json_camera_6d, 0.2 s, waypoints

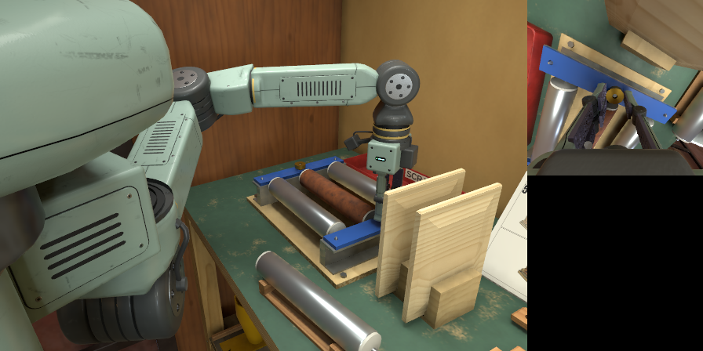R 237 65 734, 6 91 42, -60 37 -71, 28. Base. Camera 477, -6 -90 -42
{"arm": {"position": [0.237, 0.065, 0.734], "rotation": [0.801, 0.208, -0.561, -0.596, 0.368, -0.714], "gripper": 0.028}, "base": [0.000, 0.000, 0.000]}

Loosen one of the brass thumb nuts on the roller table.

{"arm": {"position": [0.237, 0.066, 0.734], "rotation": [0.798, 0.211, -0.565, -0.600, 0.367, -0.711], "gripper": 0.036}, "base": [0.000, 0.000, 0.000]}
